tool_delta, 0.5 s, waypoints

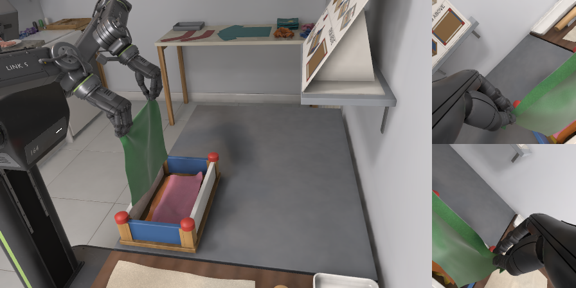R -256 390 729, 0 100 0, 99 0 -13, 0, tips 13 33 104, 19 43 106, 2 40 105, -10 38 102, -23 40 92. L -216 386 919, 0 100 0, -97 0 25, 0, tips 12 -31 105, 18 -42 105, 2 -42 106, -11 -39 103, -23 -39 92. Base. Camera 713, -4 52 85, 100 7 0

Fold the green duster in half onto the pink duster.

R501501511500500498500t504528485i497482491m502493496r500500500l501501500 L499500511500500499500t505467483i497517492m502510495r500500499l500499500 B500500500
